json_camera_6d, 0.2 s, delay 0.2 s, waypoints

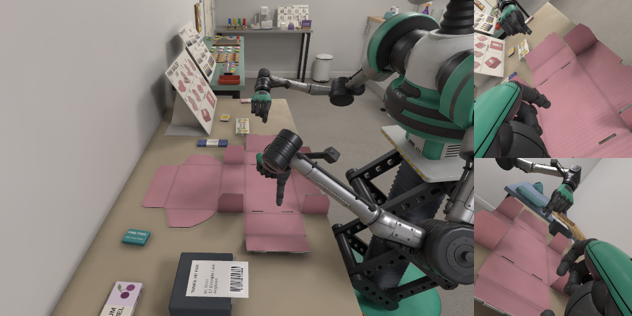R 107 -131 1064, -4 100 6, -8 5 -100, 28, tips 16 17 107, 16 77 108, 6 44 74, -10 40 66, -21 40 59. L 104 69 722, 1 77 64, -3 64 -77, 65, tips 16 8 124, 15 -101 125, 6 -44 74, -10 -40 66, -21 -39 59. Base. Camera 560, 0 -84 -55
{"right": {"position": [0.107, -0.131, 1.064], "rotation": [0.996, 0.048, -0.075, -0.077, 0.055, -0.995], "gripper": 0.028, "thumb": [0.016, 0.017, 0.107], "index": [0.016, 0.077, 0.108], "middle": [0.006, 0.044, 0.074], "ring": [-0.010, 0.040, 0.066], "little": [-0.021, 0.040, 0.059]}, "left": {"position": [0.104, 0.069, 0.722], "rotation": [1.000, 0.008, -0.027, -0.026, 0.637, -0.771], "gripper": 0.065, "thumb": [0.016, 0.008, 0.124], "index": [0.015, -0.101, 0.125], "middle": [0.006, -0.044, 0.074], "ring": [-0.010, -0.040, 0.066], "little": [-0.021, -0.039, 0.059]}, "base": [0.000, 0.000, 0.000]}

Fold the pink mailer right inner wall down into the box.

{"right": {"position": [0.107, -0.123, 1.082], "rotation": [0.992, 0.063, -0.109, -0.096, -0.175, -0.980], "gripper": 0.028, "thumb": [0.016, 0.017, 0.107], "index": [0.016, 0.077, 0.108], "middle": [0.006, 0.044, 0.073], "ring": [-0.010, 0.040, 0.065], "little": [-0.022, 0.040, 0.059]}, "left": {"position": [0.109, 0.056, 0.801], "rotation": [1.000, 0.012, -0.024, -0.026, 0.616, -0.788], "gripper": 0.066, "thumb": [0.016, 0.009, 0.124], "index": [0.015, -0.102, 0.125], "middle": [0.006, -0.043, 0.074], "ring": [-0.010, -0.040, 0.065], "little": [-0.022, -0.039, 0.059]}, "base": [0.000, 0.000, 0.000]}
